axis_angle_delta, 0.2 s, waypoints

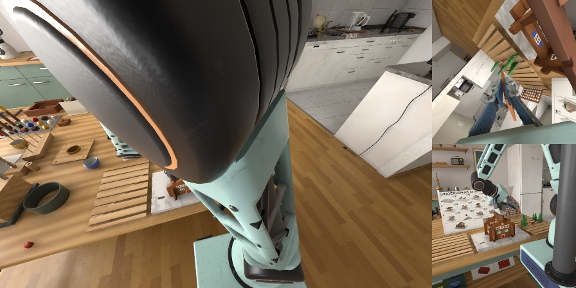R 371 55 967, 29 -77 -57, 42 64 -64, 7. Base. Camera -1 118 1387, 68 -15 -72, -21 -98 0

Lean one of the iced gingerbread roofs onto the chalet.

position: -2.7 1.0 0.3; rotation: -0.58 0.47 0.67 9.0; gripper: 0.0
base: 0.0 0.0 0.0
